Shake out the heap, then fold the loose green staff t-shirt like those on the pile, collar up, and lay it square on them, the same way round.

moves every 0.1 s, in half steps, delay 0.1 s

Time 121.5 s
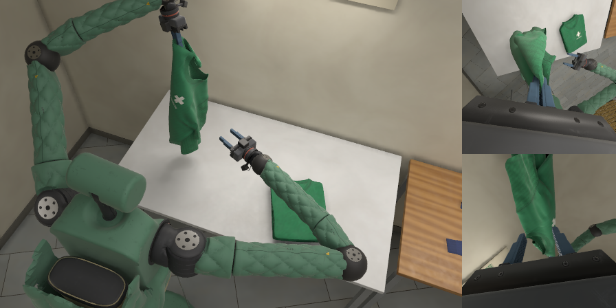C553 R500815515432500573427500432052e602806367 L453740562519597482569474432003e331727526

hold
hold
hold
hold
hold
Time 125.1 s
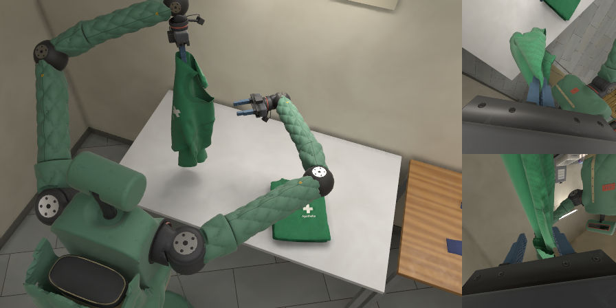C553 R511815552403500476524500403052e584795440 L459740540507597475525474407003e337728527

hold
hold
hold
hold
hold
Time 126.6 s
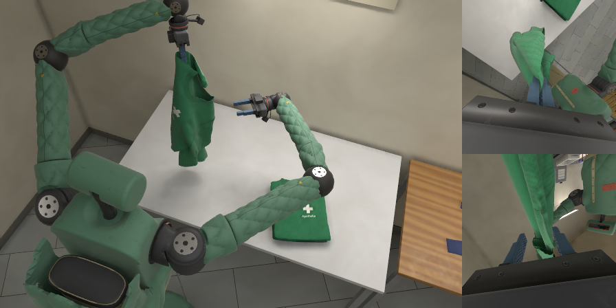C553 R511815552403500476524500403052e584795440 L459740541507597475525474407003e337728528

hold
hold
hold
hold
hold
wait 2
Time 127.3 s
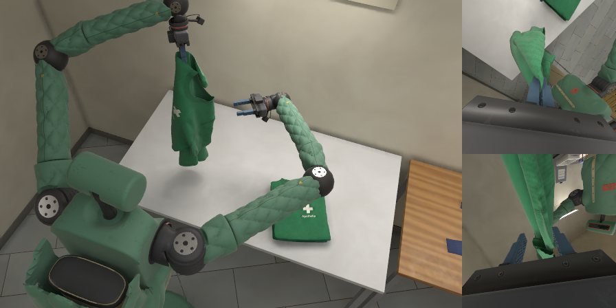C553 R511815552403500476524500403052e584795440 L459740541507597475525474407003e337728528

hold
hold
hold
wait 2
R484498494
R471498489
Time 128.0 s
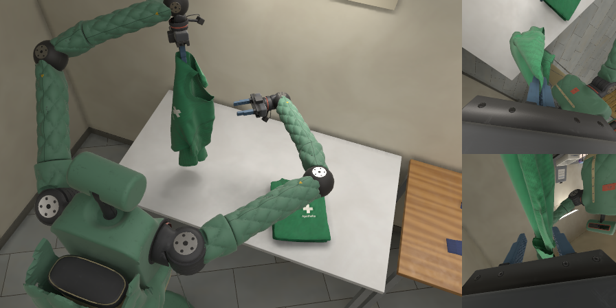C553 R510816552403500476524500403052e584795440 L459740541507597475525474407003e337728528

R459500484e490506520
R451500481502498499500e490500516
R447498480
R448500482500500500500
R458500486
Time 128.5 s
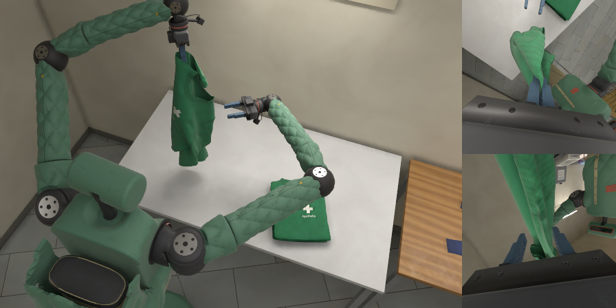C553 R499816548403500476524500403052e584795440 L459740541507597475525474407003e337728527

R471500489
R483498492
L497496497
hold
hold
hold
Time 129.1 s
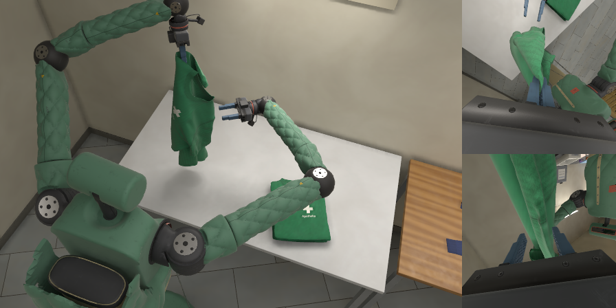C553 R494817547403500476524500403052e585795439 L459740541507597475525474407003e337728527

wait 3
R489494494
R480492490
R471492485
R465492481e491498515
R460492481
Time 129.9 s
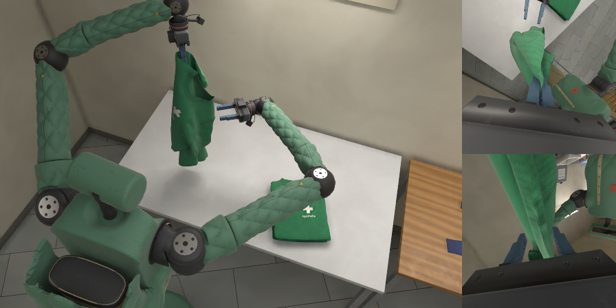C553 R491816545403500476524500403052e585795439 L459740541507597475525474407003e337728527

R463490482
R471494485
R480494490500502500500
R489496496
R494496496
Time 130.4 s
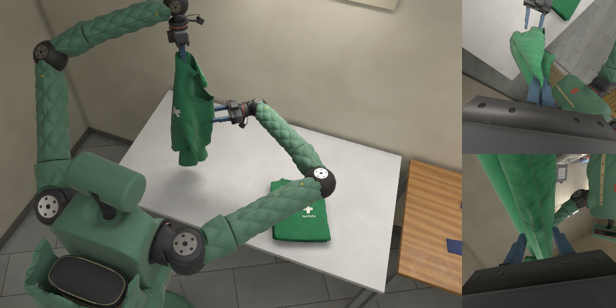C553 R483815541403500477523500403052e585794438 L459740541507597475525474407003e337728528

hold
hold
hold
hold
hold
hold
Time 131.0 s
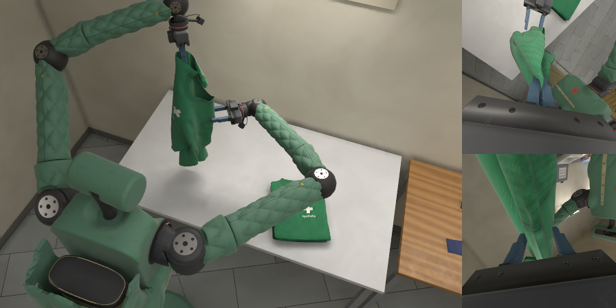C553 R482815541403500477523500403052e586794438 L459740541507597475525474407003e337728528

hold
R497498499500500500460
R497498499500500500460
R495496498500500500460
R495496498499500498468
hold
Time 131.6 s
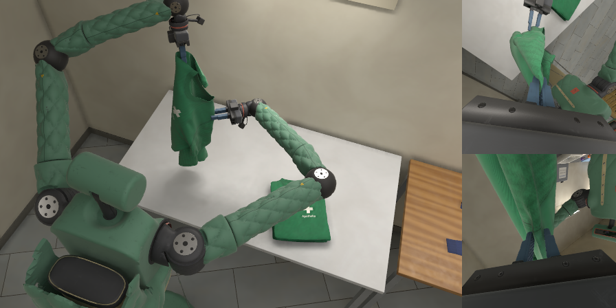C553 R482815541403500477523500403012e585794438 L459740541507597475525474407003e337728528

hold
hold
hold
hold
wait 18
R499492498501502497500 L493496499501492502500
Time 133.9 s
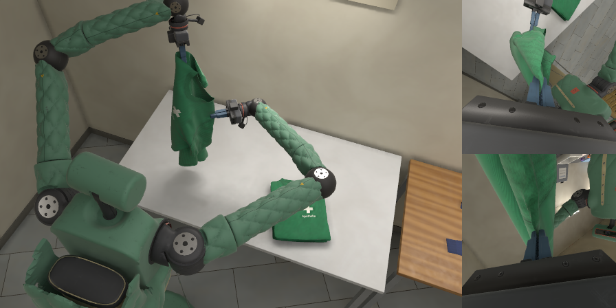C553 R482815541403500477523500403002e585794438 L459740541507597475525474407003e337728528

R504488498502504495500 L492496502499484503500
R505484497502506490500 L488496503499476503500e504498500
R508480498500508487500 L485498507498470505500e501494497
R508476498502510486500 L483496506498468505500
R509476500502510486500 L484498508498468505500
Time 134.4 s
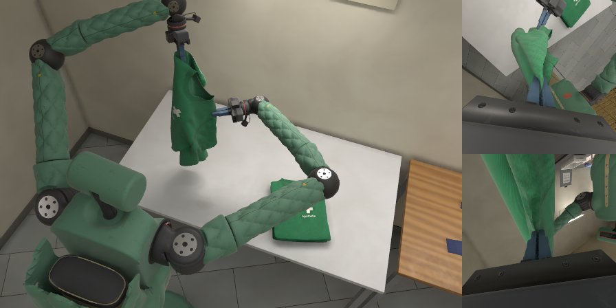C553 R485811541402510483517499401002e587788433 L457740542509597475547474416003e334725525

R507476501502510486500 L484500509500468504500
R509476500502510486500 L484500509498468505500
R508476498500510487500e497472497 L484500508498468505500e500496496
R508476498500508487500e496470500 L482500508498466505500e499494494
R505474497503508488500e496474500 L482500508500468504500e499498498
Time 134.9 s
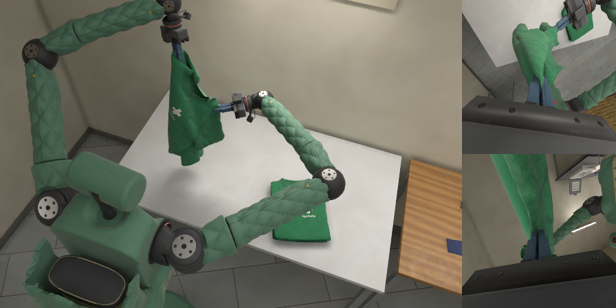C553 R488805541403522492508499400002e589779428 L453741545511597477572476435003e329723523

R506474499502510486500 L480500509500468504500e500498500
R506474499502510486500 L480502509498468505500e500498500
R506472499502510486500 L480502509498468505500
R505474497500510487500 L481502511498468505500
R505472497498508486500 L479500512495468504500
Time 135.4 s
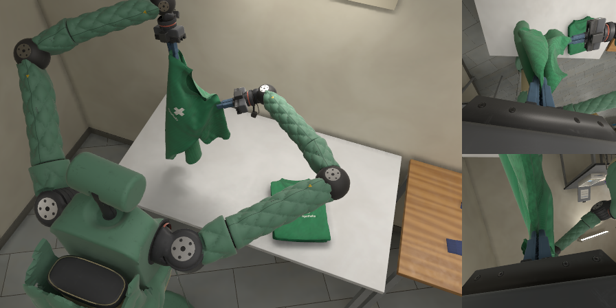C553 R490799542406533500500500400002e589772424 L449743548513597479588479457003e325721521

R505470497497508484500 L476502511494468505500e500502500
R504470498496510482500 L476504511494468505500
R505470497494510483500 L476504511495468504500
R505466497494508483500 L475504512495468503500
R505466497494508483500e484456508 L473504513493468503500e496504502
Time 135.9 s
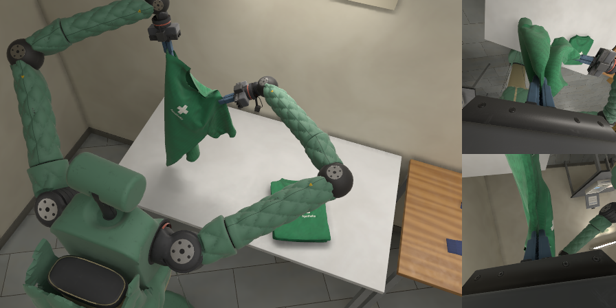C553 R493791541413549507491496401002e588759419 L444745552515596478598482490003e319720518

R505468497496510482500e483454506 L474506514494468505500e498502501
R505466497496510482500e483458506 L474508514494468505500e497504503
R506464495494510483500e482460508 L473510513493468503500e495506504
R506466495495508485500e480460509 L473508513493470503500e496506502
R505466497495508485500 L473508513494468505500
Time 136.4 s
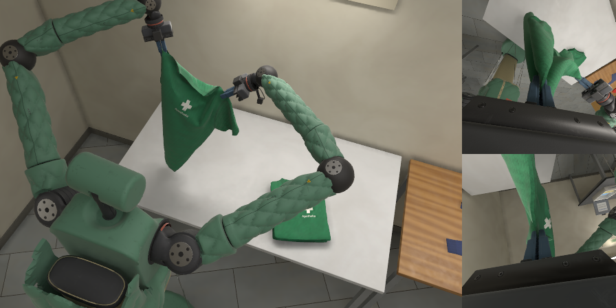C553 R496783541422562511481494402002e584746416 L437748556518595476597487521003e313719516

R504468498496510482500 L473506513494468505500
R503466497496510482500 L474508514494468505500
R505466496496508482500 L475508514495468503500
R505468497496506482500 L475506514494468501500e494504501
R505468496497504484500 L475506512496468500500
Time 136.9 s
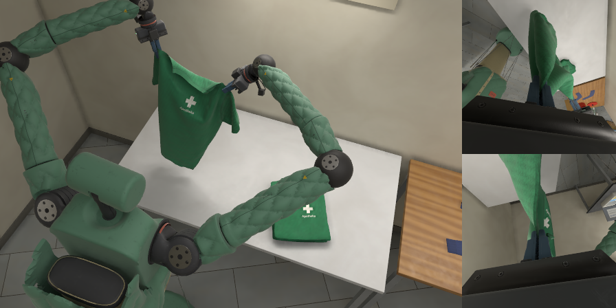C553 R498774541434574514473494404002e579735414 L431751561522595476586492550003e308719513

R505470496497502484500 L476506511496468500500
R505470496497502484500e472466520 L479508512496468500500
R505470497499502483500e471464518 L480508514496468500500
R505468496499502483500e471466518 L477508513496468500500
R506470495499502483500 L477506513496466500500
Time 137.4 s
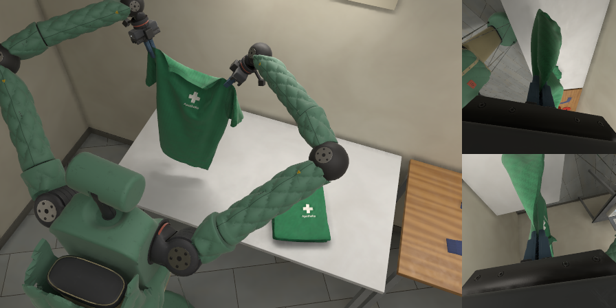C553 R500767540447584513470496405002e573725413 L425753565529594480567495574003e301720510

R505470496499504483500 L477506513496466500500
R506468495499504483500 L479508512496468500500e497500497
R506470495497502484500 L480508509496468500500
R506470495497502484500 L480506509496468502500
R505476496499502487500 L484506509498476501500
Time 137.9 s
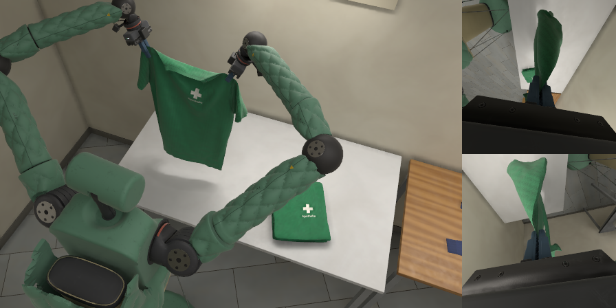C553 R501760540459590513468499405002e568718413 L420756568534593485543499590003e296719507

R503482497500502491500 L489502505497484499500
L496500500500490500500
L501498497500496500500
R503496497 L503496497
hold
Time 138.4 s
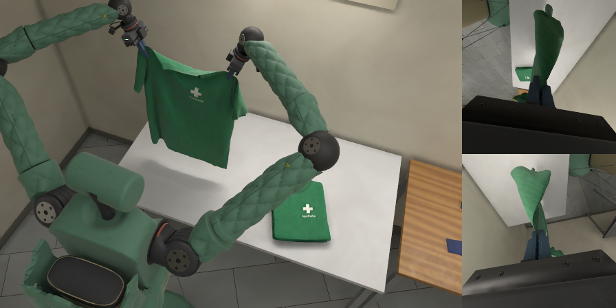C553 R502757540464593513466500406002e565714413 L418757570535593488533500594003e293720506

hold
hold
L499496494
R501498493 L501496493
L502496495
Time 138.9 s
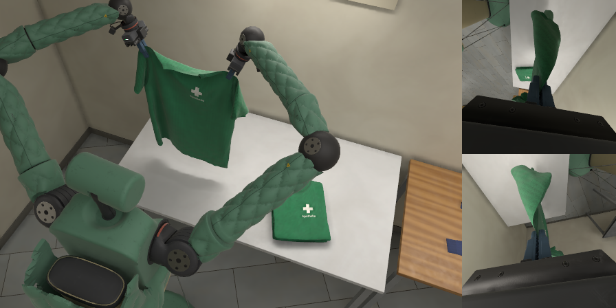C553 R502757540464593513467500406002e565714413 L418757570535593488534500594003e293720506

L503496497
hold
hold
hold
hold
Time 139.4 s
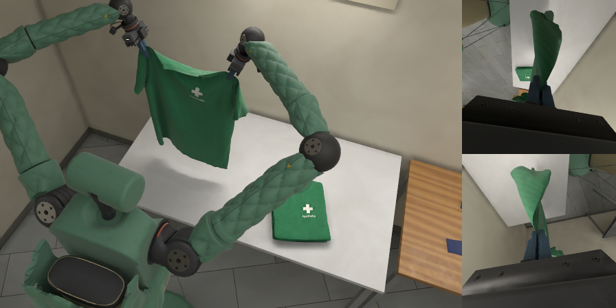C553 R502758540464593513467500406002e565714412 L419757570535593487534500594003e294720506

hold
hold
R507486492497500493500e480486518 L491488495503500507500
R511470482493500485500e472474515 L480472490506500513500
R503424459497500488500e491492504 L472428467505500511500e515466480
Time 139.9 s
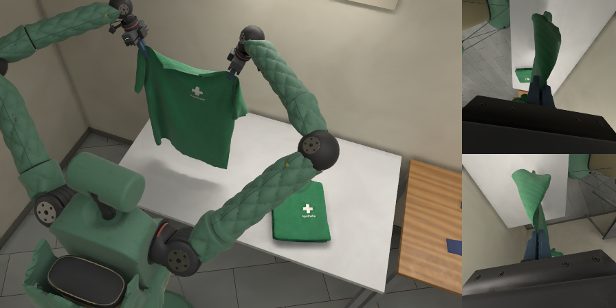C553 R503756539467594511467500406002e564713412 L418756570532594489534500594003e294719505

R497408451e504504498 L471408461e507480486
R518518516e506530546 L501516522e527524538
R537634584e507556596 L531634587
R521572554e501528555 L521570554e529542553
R488428468e490474474 L488428468e487492486
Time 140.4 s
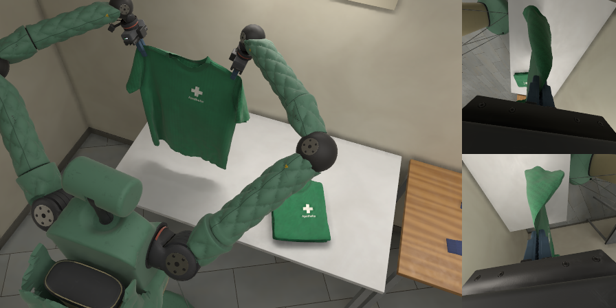C553 R507760543470595509467499406002e565717418 L417760575528595489534501594003e297721509

R470374415e488460450 L468374416e477468460
R492498473e498510525 L490498474502500499500e516510517
R523622555e503556602 L522622556e560550578
R528594571 L528594571e558536564
R518510540 L517508541e532502521
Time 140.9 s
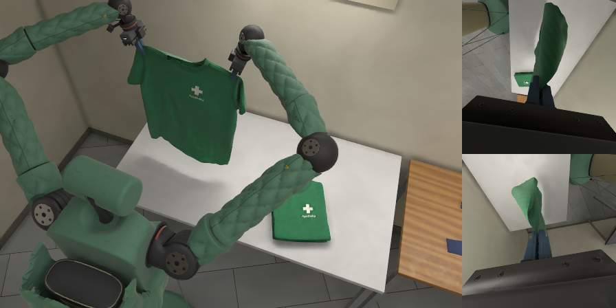C553 R506760540471595511467501406002e565716416 L416760573529595490534499594003e295722509

R505476506 L505474506
R495482485 L495482485
hold
hold
hold
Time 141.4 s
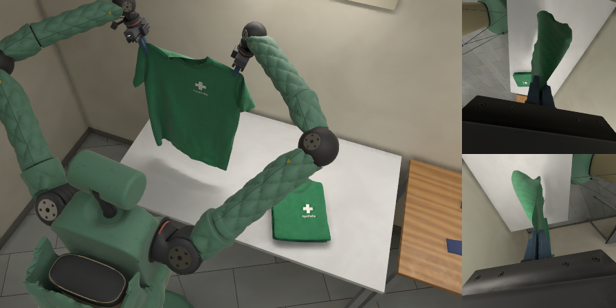C553 R507757543471595511467500406002e565715416 L417758576529595490534500594003e296721509

hold
L507504510
hold
R503498501 L503500501
R500496496 L500496496
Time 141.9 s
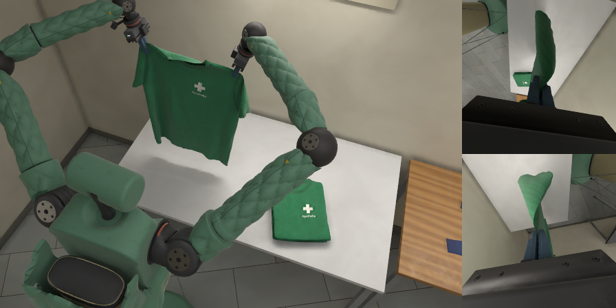C553 R508758545471595510467500406002e565716417 L418758577529595489534500594003e297721510

R499494494 L499494494
R501496497 L499496498
R503500501 L501498502
hold
hold
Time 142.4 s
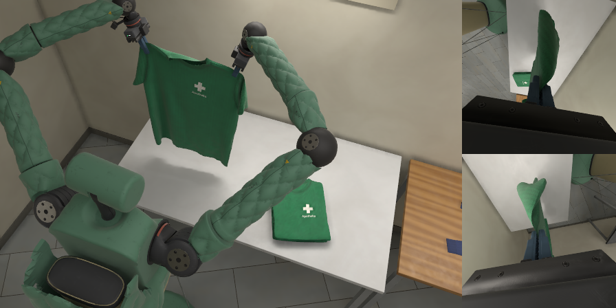C553 R508758545471595511467500406002e565716418 L418758577529595490534500594003e298721510

hold
hold
hold
hold
hold
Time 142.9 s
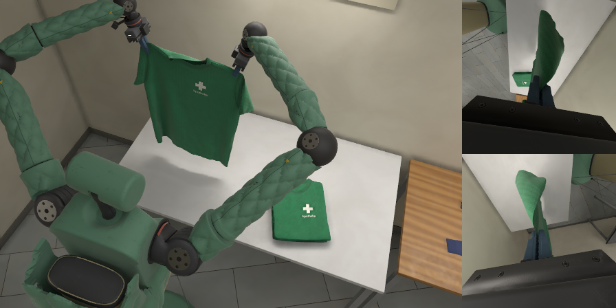C553 R508759545471595510467500406002e565716418 L418758577529595490534500594003e298721510

hold
hold
hold
hold
hold
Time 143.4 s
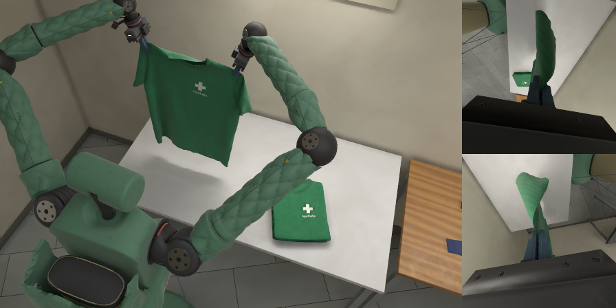C553 R508759545471595510467500406002e565716418 L418758577529595490534500594003e298721510

hold
hold
hold
hold
hold
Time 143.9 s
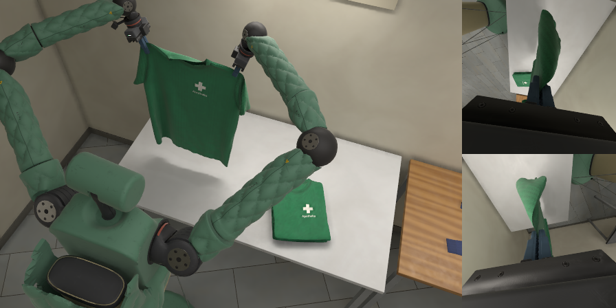C553 R508759545471595510467500406002e565716418 L418758577529595490534500594003e298721510

hold
hold
hold
hold
hold
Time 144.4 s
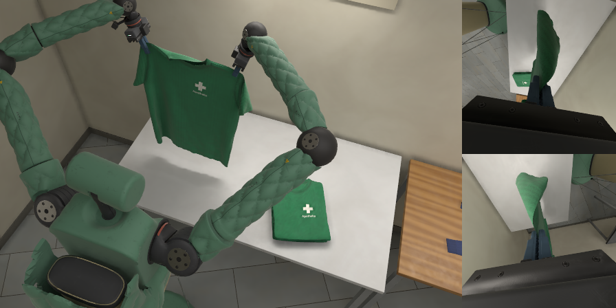C553 R508759545471595510467500406002e565716418 L418758577529595490534500594003e298721510

hold
hold
hold
hold
hold
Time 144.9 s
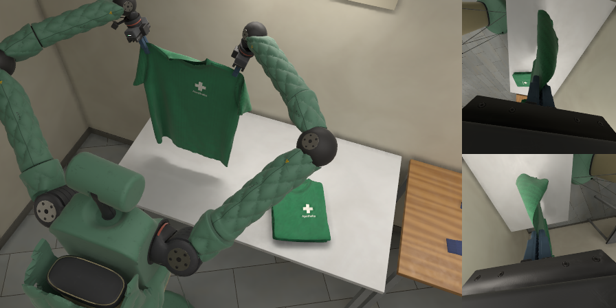C553 R508759545471595510467500406002e565716418 L418758577529595490534500594003e298721510

hold
hold
hold
hold
hold
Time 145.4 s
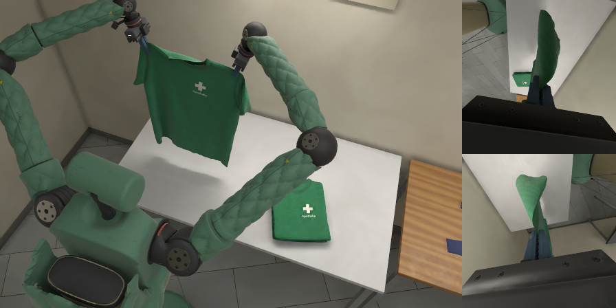C553 R508759545471595510467500406002e565716418 L418758577529595490534500594003e298721510

hold
hold
hold
hold
hold
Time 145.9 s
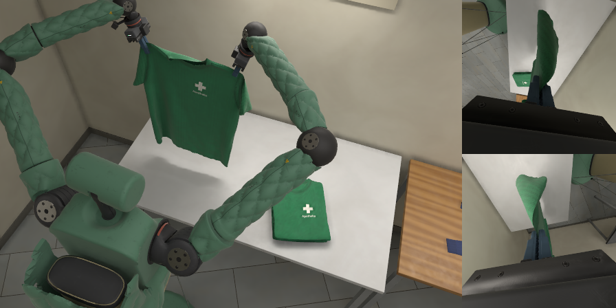C553 R508759545471595510467500406002e565716418 L418758577529595490534500594003e298721510

hold
hold
hold
hold
hold
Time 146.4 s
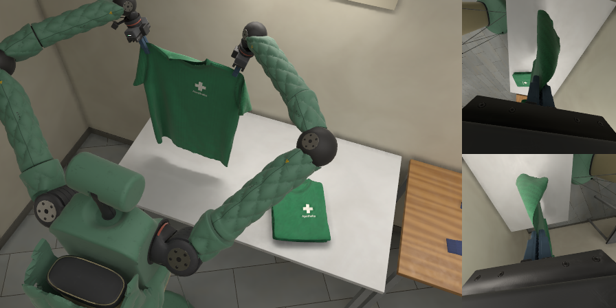C553 R508759545471595510467500406002e565716418 L418758577529595490534500594003e298721510

hold
R503496501 L503496501502500499500
R509496524507500497500 L509496524507500497500
R520498553515500493500 L519498551515500493500e540506525
R531498582523502492500e478510557 L530498583523500492500e552506531
R539500603528502489500e476512562 L539498603529500491500e559510537
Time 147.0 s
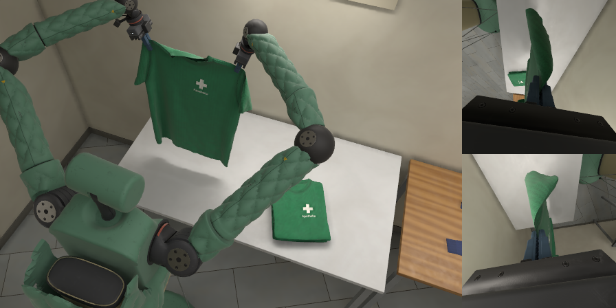C553 R511758553474595517467508406002e563717421 L421758585532595497534492594003e300722512

R540498611532500488500e476516566 L542498610532498488500e560516540
R540498611533500489500e476522568 L540498611534498487500e560520539
R540496610534500489500e476526568 L537496609534500487500e560524540
R540496605534502487500e477530570 L537494604533500489500e563526541
R540494605534502487500e476534573 L540496605534498489500e567532544
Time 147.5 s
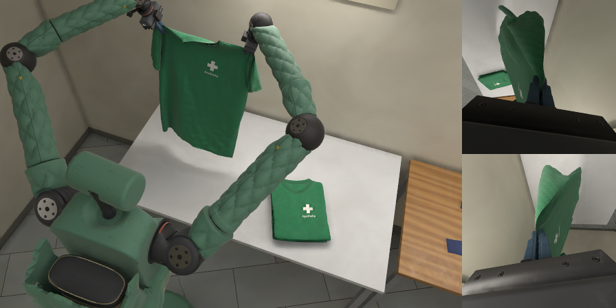C553 R522759585483589543469537412002e558720434 L432759617541588522532463587003e312724519

R540498605533500489500e473540576 L540496605534498487500e569536545
R541500609533500489500e471548584 L540500610532500488500e577544548
R544504614530500488500e466556593 L542504615530500488500e590552551
R546512624528500489500e456570606 L545512622528500489500e604564558
R548520628527502492500e450584616 L547520626526500490500e615576559
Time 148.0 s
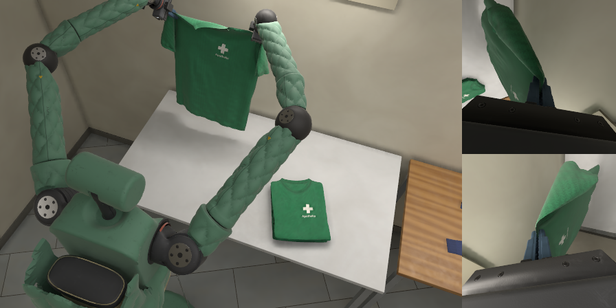C553 R534761619492574567475564427002e550730454 L444761651550573547526436572003e331734530

R548530623527502492500e445596616 L545528622526498490500e623588556
R542536606528500489500e446598607 L540532610526498490500e615592548
R531538576528500489500 L529536577529498491500
R517540541524502491500 L517540541524498491500
R503556497 L499554498
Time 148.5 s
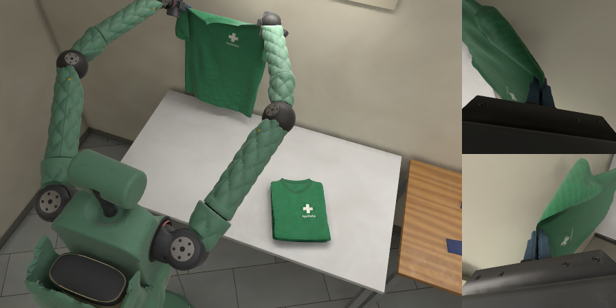C553 R544772646496559581480579442002e543744470 L454771678554558560521421558003e347747538

R490572465502500499500 L487574466502500499500
R481590445496500502500 L481588445
R476602438495500503500e518524496 L480600439495500503500e477528508
R478602438495500503500e522530496 L480602439e483522506
R480596439494500501500e536550492 L480596437495500503500
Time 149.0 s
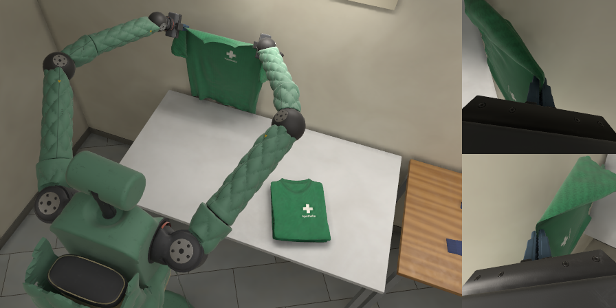C553 R540795635497558581480579443002e552744463 L450795667555558561520420557003e335749538

R479588435494500501500e548566489 L479586435495500503500e471538509
R477580431496500502500e546564485 L479578430e458560515
R474580424496500502500e547564483 L474580424496500502500e451566514
R472574420e538552482 L471576419496500502500e452564511
R471572419496500502500e538556482 L471572419496502502500e454570510
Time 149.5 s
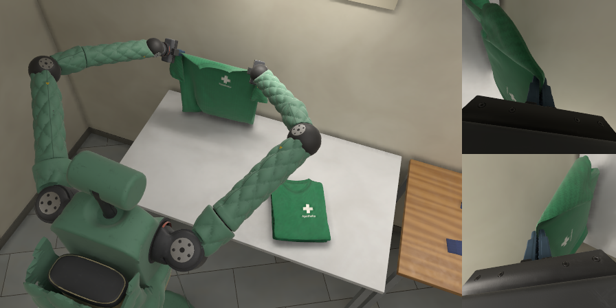C553 R534821615496561579479577440002e568753451 L443821647553561559521423560003e316755536

R470576417e540568482 L470576417496502502500e457564507
R470576417496500502500 L471574419496500500500
R471576414496500502500 L472576416
R471572414496500502500 L471572414496500502500
R469574413495500503500e523546483 L470574410495500503500e469544499
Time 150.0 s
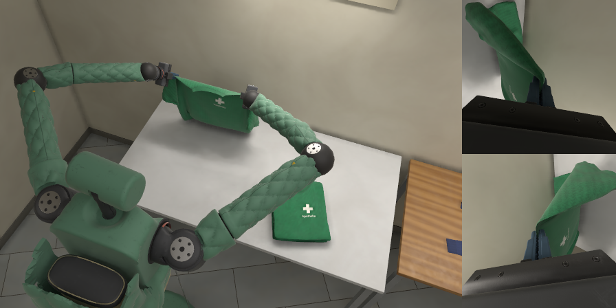C553 R526842593496563577477575437002e580767440 L435842625553563557522425563003e299768534

R468574411e521544484 L470572410e472542497
R470572410496500500500 L470574410496500502500
R469572413496498500500 L469572413496500502500
R470570417496500502500e517554485 L470570417496502502500
R471574414496500502500e514552487 L470574417496502502500
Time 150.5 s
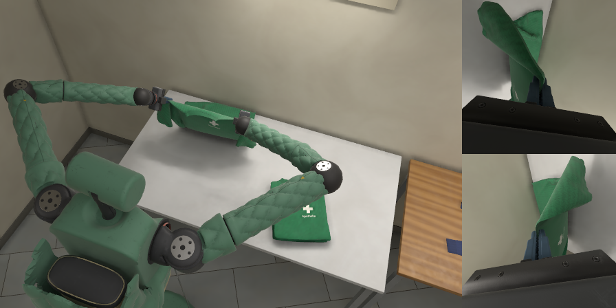C553 R517862569495566575477572435002e588780431 L427862602552566555523428565003e286781530

R470574417496500502500e512552488 L473572418496500500500
R472574420496500502500e513556485 L471574419496500500500
R472574420496500502500e511558486 L472574420496500502500
R472578420e509562487 L472576420
R472578420498500501500e508560488 L474578420498500501500e497536499
